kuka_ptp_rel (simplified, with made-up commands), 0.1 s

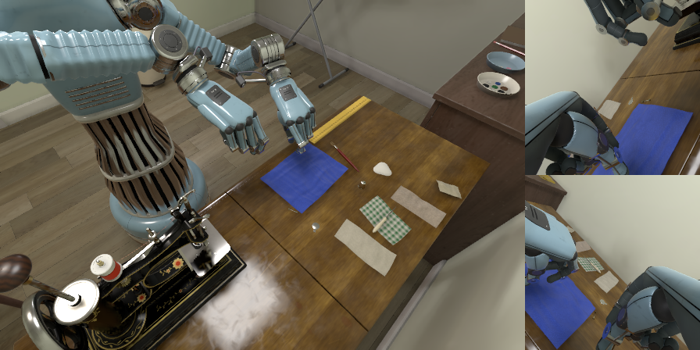R joints 118 15 -87 91 -126 64 -95, 528 274 143, 0 -1 -100, 87 50 -1, 8, tips 17 65 127, 16 110 127, 7 69 81, -9 63 72, -20 61 63. L joints 8 44 31 119 49 -73 -8, 521 419 71, 10 13 -99, -99 12 -9, 7, tips 17 -67 127, 16 -111 128, 7 -70 81, -9 -63 72, -20 -60 63. Torso joints 246. Camera 923 110 592, -54 28 -80, 47 88 0

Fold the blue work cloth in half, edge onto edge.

R: PTP_REL {A1 -1.57, A2 -2.04, A3 -1.17, A4 -3.14, A5 -1.35, A6 -2.59, A7 -1.15}
R: GRIP(6.0)
L: PTP_REL {A1 -0.24, A2 -0.39, A3 0.77, A4 -1.35, A5 -1.24, A6 -0.14, A7 1.65}
L: GRIP(5.6)
